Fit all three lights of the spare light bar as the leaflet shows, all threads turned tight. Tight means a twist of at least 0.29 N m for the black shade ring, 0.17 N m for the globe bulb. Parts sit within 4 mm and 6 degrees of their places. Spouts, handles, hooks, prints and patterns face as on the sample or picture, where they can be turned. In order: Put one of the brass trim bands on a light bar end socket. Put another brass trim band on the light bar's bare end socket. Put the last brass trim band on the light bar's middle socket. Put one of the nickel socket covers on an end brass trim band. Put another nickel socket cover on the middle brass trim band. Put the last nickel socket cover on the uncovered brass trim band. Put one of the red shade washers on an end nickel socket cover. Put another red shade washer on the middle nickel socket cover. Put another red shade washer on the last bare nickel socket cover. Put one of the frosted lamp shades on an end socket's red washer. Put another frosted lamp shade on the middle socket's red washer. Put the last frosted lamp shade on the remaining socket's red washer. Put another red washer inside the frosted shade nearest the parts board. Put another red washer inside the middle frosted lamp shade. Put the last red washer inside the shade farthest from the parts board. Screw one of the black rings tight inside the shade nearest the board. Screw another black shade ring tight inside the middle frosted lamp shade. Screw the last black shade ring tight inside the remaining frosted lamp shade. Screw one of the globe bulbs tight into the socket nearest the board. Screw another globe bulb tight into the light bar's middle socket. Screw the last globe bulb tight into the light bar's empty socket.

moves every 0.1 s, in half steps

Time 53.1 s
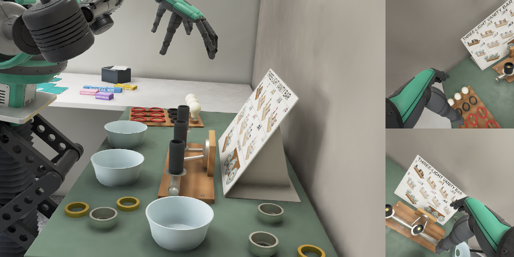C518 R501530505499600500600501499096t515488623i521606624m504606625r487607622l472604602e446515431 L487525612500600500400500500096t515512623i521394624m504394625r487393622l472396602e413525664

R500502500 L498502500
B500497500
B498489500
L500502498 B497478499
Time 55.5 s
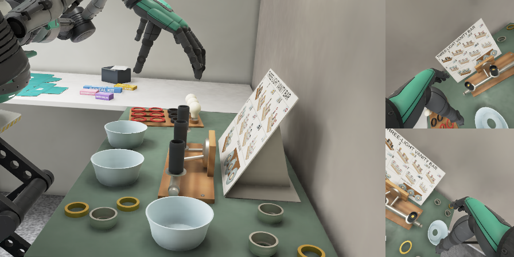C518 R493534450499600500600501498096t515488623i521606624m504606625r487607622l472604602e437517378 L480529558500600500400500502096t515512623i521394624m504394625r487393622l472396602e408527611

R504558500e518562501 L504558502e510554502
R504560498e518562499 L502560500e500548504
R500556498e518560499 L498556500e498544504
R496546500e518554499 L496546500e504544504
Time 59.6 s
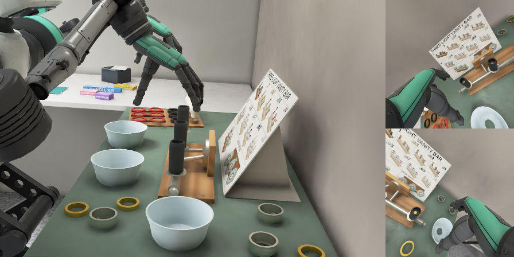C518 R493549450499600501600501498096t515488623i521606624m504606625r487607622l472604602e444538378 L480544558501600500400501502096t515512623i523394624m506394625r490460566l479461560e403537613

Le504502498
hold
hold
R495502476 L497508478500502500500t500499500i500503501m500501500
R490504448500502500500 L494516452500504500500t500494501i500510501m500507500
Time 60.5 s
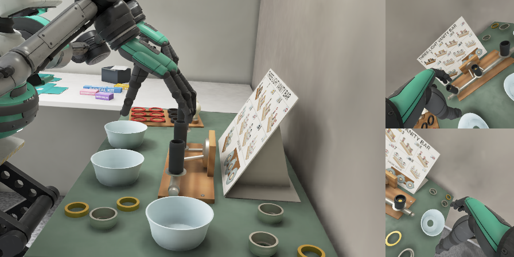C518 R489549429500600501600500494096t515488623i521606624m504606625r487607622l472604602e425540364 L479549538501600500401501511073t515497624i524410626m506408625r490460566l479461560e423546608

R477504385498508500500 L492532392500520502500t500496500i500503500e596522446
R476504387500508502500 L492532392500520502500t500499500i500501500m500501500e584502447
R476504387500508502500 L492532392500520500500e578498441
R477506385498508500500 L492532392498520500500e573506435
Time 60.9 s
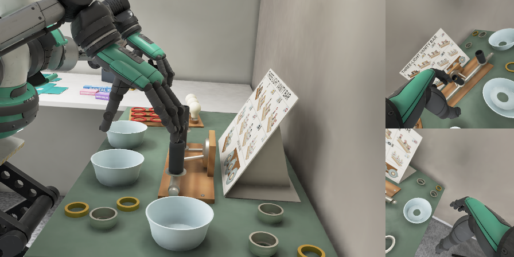C518 R484550406499600501599501488096t515488623i521606624m504606625r487607622l472604602e401537357 L477555516500600501403500525069t515495624i524411626m506411625r490460566l479461560e441549596

R477506385498508500500 L492532392498520500500
R478506389500508500500 L494532392498520500500
R480504399500506500500 L494532392498518500500
R483504413500506500500e450494508 L494532392498518500500
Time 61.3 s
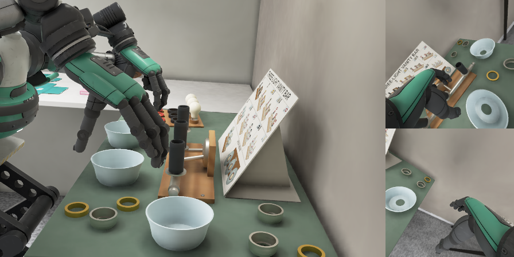C518 R479550383499600500599501483096t515488623i521606624m504606625r487607622l472604602e382533358 L476562493499600500408499539069t515495624i524411626m506411625r490460566l479461560e455552580

R488504440e470500505 L492532392500520498500
R493504464e484502503 L494536394500520498500
R497504484498500500500 L494548400498520500500
R498504492 L494562410498518500500
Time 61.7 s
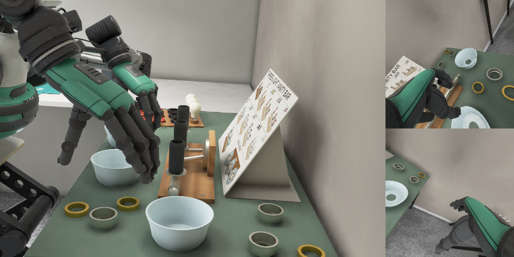C518 R477551373499600500598501481096t515488623i521606624m504606625r487607622l472604602e377533359 L474569471500600501414499551069t515495624i524411626m506411625r490460566l479461560e463554562

L495580426498518500500
L496590444498520500500
L497594466498518500500
L499586484498514500500
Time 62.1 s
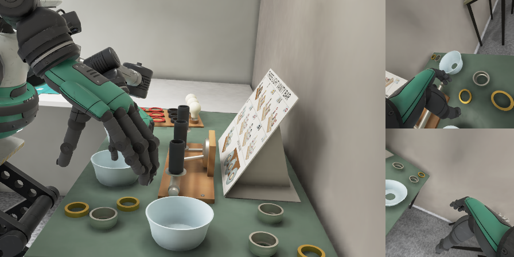C518 R477551373499600500598501481096t515488623i521606624m504606625r487607622l472604602e376533359 L473586458500600501422499562069t515495624i524411626m506411625r490460566l479461560e463562556

L500566496498510500500
L500542500
L500522500
L500512502
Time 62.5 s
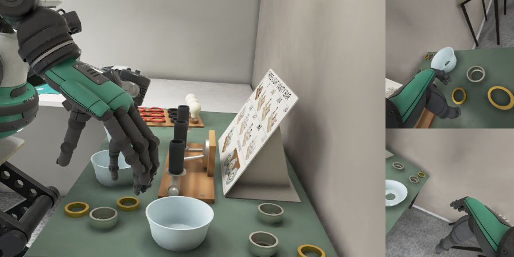C518 R477551373499600500598501481096t515488623i521606624m504606625r487607622l472604602e377533359 L473596458500600500425499566069t515495624i524411626m506411625r490460566l479461560e461567558

hold
hold
L500502500
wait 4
R500502502
L500504502
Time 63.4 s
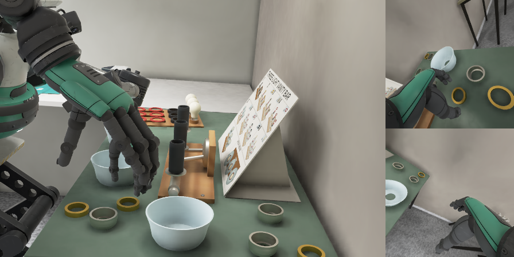C518 R477551373499600500598501481096t515488623i521606624m504606625r487607622l472604602e377533359 L473596458500600500425500566069t515495624i524411626m506411625r490460566l479461560e461567558

R500504502
hold
hold
L502518498
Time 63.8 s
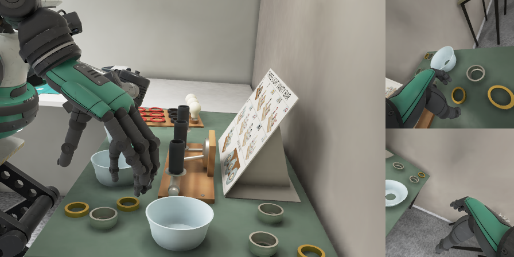C518 R477551374499600500598501481096t515488623i521606624m504606625r487607622l472604602e377533359 L473597458500600500425500566069t515495624i524411626m506411625r490460566l479461560e460567558

L504536498
L502542498498500500500
L500536500
L500528500
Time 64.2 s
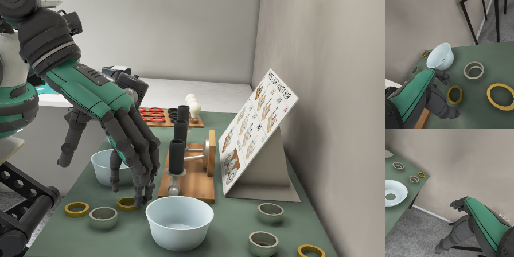C518 R477551373499600500598501481096t515488623i521606624m504606625r487607622l472604602e377533359 L474603458500600500425500566069t515495624i524411626m506411625r490460566l479461560e459570559

L500524500
hold
hold
L500502500
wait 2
L498504500
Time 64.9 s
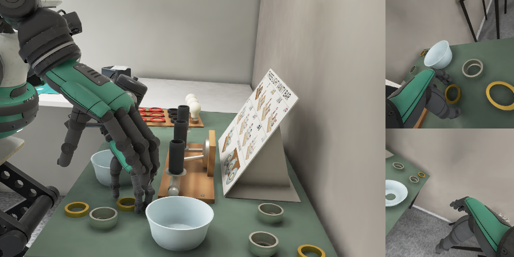C518 R477551373499600500598501481096t515488623i521606624m504606625r487607622l472604602e377533359 L474606458500600499425500566069t515495624i524411626m506411625r490460566l479461560e458572559

L500506500
hold
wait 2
L498504500
L498506500
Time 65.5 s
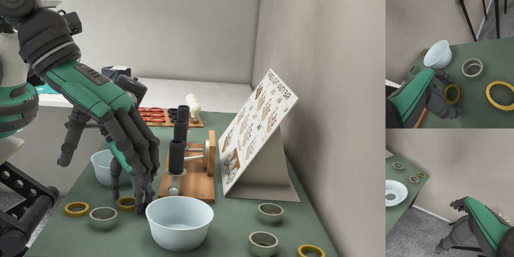C518 R477551373499600500598501481096t515488623i521606624m504606625r487607622l472604602e377533359 L474607458500600499425500566069t515495624i524411626m506411625r490460566l479461560e458572559

hold
Lm501501500
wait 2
L500502500t500495500i500504500m500505500
L500500500
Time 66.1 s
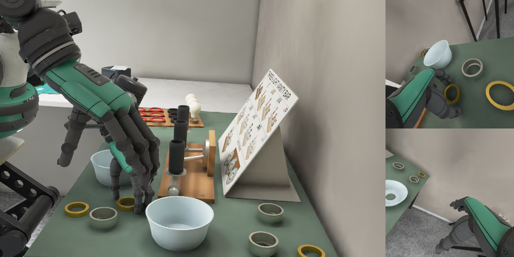C518 R477551373499600500598501481096t515488623i521606624m504606625r487607622l472604602e377533359 L474607458500600499425500566065t515493624i524413626m506413625r490460566l479461560e458572559

Lt500495500i500504500m500505500
L500502500t500496500i500504500m500505500
Lt500496500i500504500m500505500
Lt500496500i500504500m500505500
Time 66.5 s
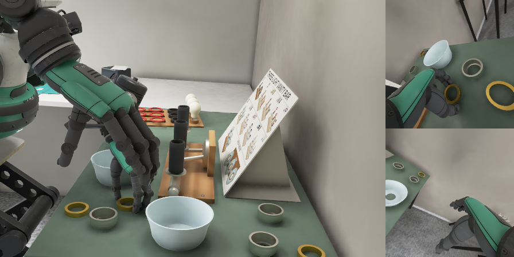C518 R477551373499600500598501481096t515488623i521606624m504606625r487607622l472604602e377533359 L474607458500600499425500566054t515487624i524418626m506420625r490460566l479461560e458572559

Lt500496500i500505500m500505500
Lt500496500i500505500m500505500
Lt500496500i500505500m500505500
Lt500501500i500506500m500499500
Lt500499500i500501500m500501500
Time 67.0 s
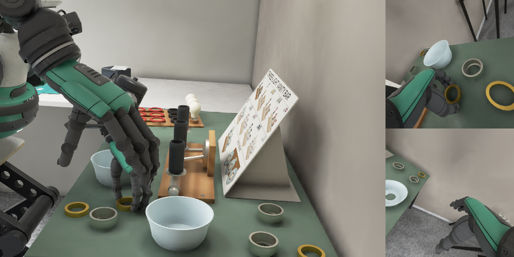C518 R477551373499600500598501481096t515488623i521606624m504606625r487607622l472604602e377533359 L474607457500600499425500566046t515485625i524424626m506424625r490460566l479461560e458572559

Lt500491499i499503499m500504499r500500499l500500499
Lt501481497i499507498m500508498r500500497l501500497
Lt502477495i499510498m500510497
L500498500r500500497l501499497
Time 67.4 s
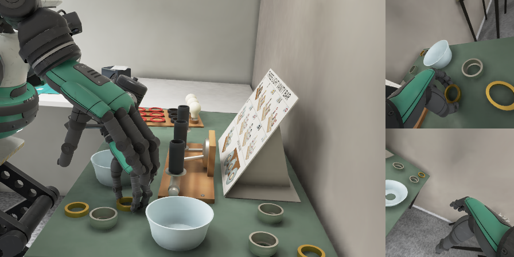C518 R477551373499600500598501481096t515488623i521606624m504606625r487607622l472604602e377533359 L474607458500600499425500566043t515483624i524424625m506425625r490460563l479461557e458572559

L500478502i499512498m500511497r500500497l501500497
L500450502500496500500t501479496r500500497l500500498
L500420504500490500500r500500497l500500498
L502400508500486500500
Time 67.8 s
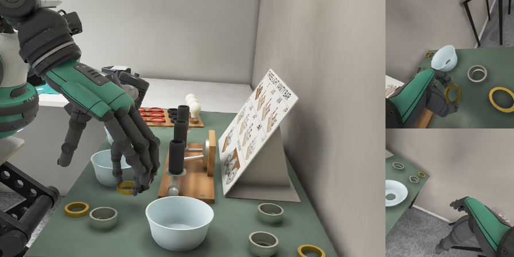C518 R477551373499600500598501481096t515488623i521606624m504606625r487607622l472604602e377533359 L474595458500600499422500562043t515483624i524425625m506425625r490460560l479461554e460569558

L507394526502484500500r500499497l500499498e520448495
L514402545502484500500e515448515
L521420571500484500500
L526442591500484500500r500499499l500499499
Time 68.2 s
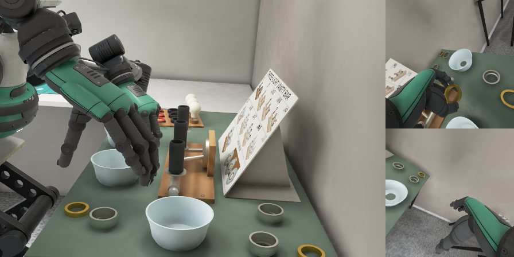C518 R477551373499600500598501481096t515488623i521606624m504606625r487607622l472604602e377533359 L477576469500600499415501553043t515483624i524425625m506425625r490459558l478460552e462560561

L530464605500482500500
L530480611502482500500
L530488611502484502500t502478495r500499499l500499499
L532488611502484502500e447484586
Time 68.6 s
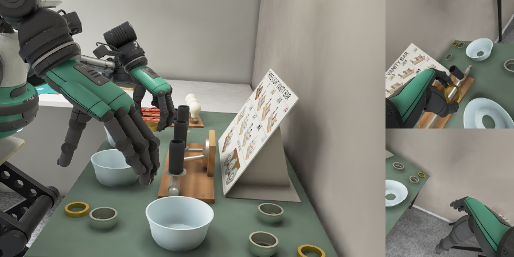C518 R477551373499600500598501481096t515488623i521606624m504606625r487607622l472604602e377533359 L483571489500600499410500543043t515483624i524425625m506425625r490458557l478459551e455558578

L532490611500482500500e441482584
L532490613500482500500e435480579
L530490613502484500500
L532488611502484500500
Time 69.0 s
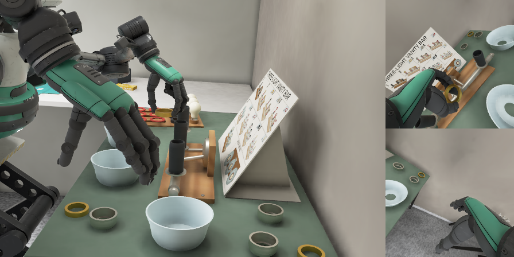C518 R478551373499600500598501481096t515488623i521606624m504606625r487607622l472604602e377533359 L490568515500600499405500531043t515483624i524425625m506425625r490458556l478458551e441555595

L530490611502482500500
L532490611500482500500
L532488613500482500500
L530490611502484500500
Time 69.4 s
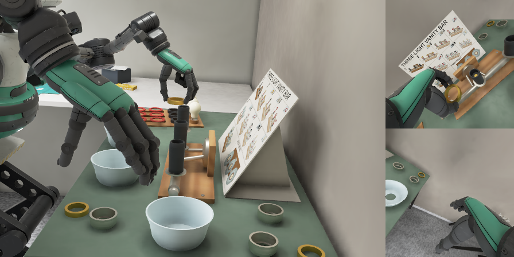C518 R477551373499600500598501481096t515488623i521606624m504606625r487607622l472604602e377533359 L497565538500600499402500518043t515483624i524425625m506425625r490458556l478458551e426550606

L528492601502484500500
L523496585500486500500
L514508555
L507518528502496500500
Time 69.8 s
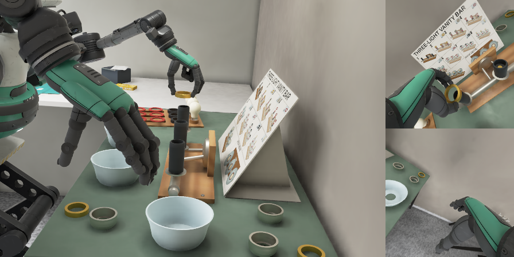C518 R477551374499600500598501481096t515488623i521606624m504606625r487607622l472604602e377533359 L501565553500600499401500511043t515483624i524425625m506425625r490458556l478458551e417546610

L502520508
hold
L500506498
hold
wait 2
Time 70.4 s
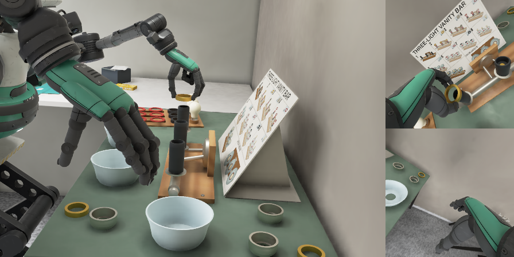C518 R477551374499600500598501481096t515488623i521606624m504606625r487607622l472604602e377533359 L501567554500600500401500510043t515483624i524425625m506425625r490458556l478458551e416546610

L502514498
L502526496
L502530498
L500530500
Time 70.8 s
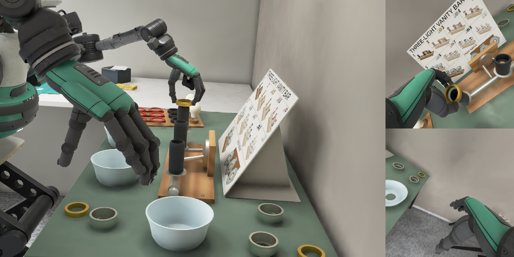C518 R477551373499600500598501481096t515488623i521606624m504606625r487607622l472604602e377533359 L502571553500600500401500510043t515483624i524425625m506425625r490458556l478458551e416547610

L498530500498500500500
L498534500
L500540500
L500548500
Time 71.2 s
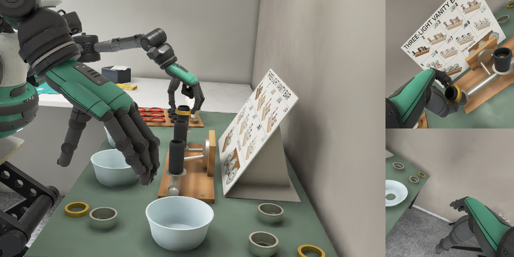C518 R477551373499600500598501481096t515488623i521606624m504606625r487607622l472604602e377533359 L502579553500600499401500510043t515483624i524425625m506425625r490458556l478458551e414547611

L498552500t503478495r499499499
L498552500
L500546500
L500540500
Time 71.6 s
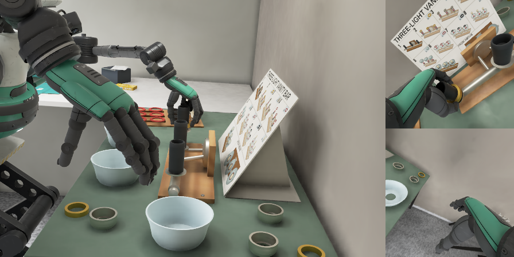C518 R477551373499600500598501481096t515488623i521606624m504606625r487607622l472604602e377533359 L502589553500600499401500510043t516483624i524425625m506425625r490457556l478458551e412548611

L500524500
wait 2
Lt501483497i499509499m500508498
Lt500494500i500503500m500503500
Lt500501500i500499500m500499500
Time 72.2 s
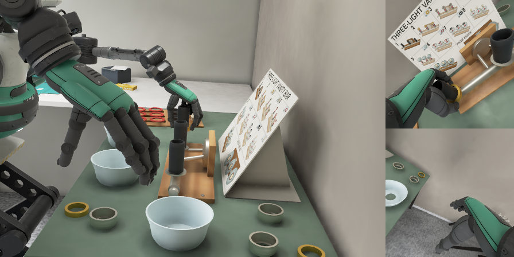C518 R477551373499600500598501481096t515488623i521606624m504606625r487607622l472604602e377533359 L502590553500600499401500510044t516483624i524424625m506425625r489457556l478458551e412548611

Lt500501500i500499500m500499500
L500502500t500501500i500498500m500498500
Lt500502500i500498500m500498500
Lt500504500i500495500m500495500r500501501l500501501
Lr500501502
